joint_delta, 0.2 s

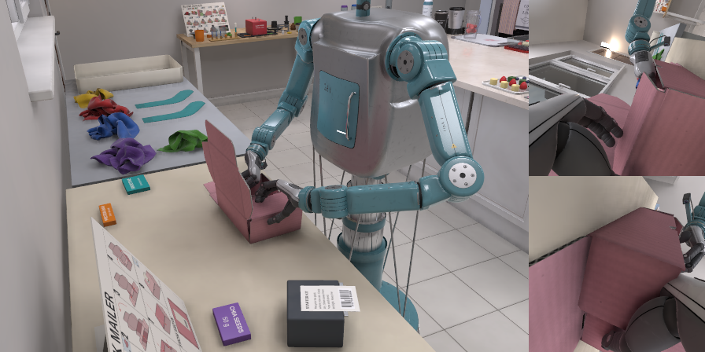R joints 2 32 -38 110 14 -19 -63, 434 -103 42, 88 -1 -47, 1 100 0, 0, tips 12 37 124, 23 49 124, 5 50 124. L joints 10 44 -32 104 114 -31 -109, 425 124 88, 54 -46 -70, 1 84 -54, 53, tips 15 -12 124, 21 -81 125, 4 -79 125. Torso joints 356. Base. Camera 890 1106 718, -38 -81 -44, -90 44 -3

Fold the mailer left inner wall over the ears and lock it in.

R485490505481476537487500t506530487i496485492m500495496 L502500498500498501502490t501490499i500503500m500502500 B500500500
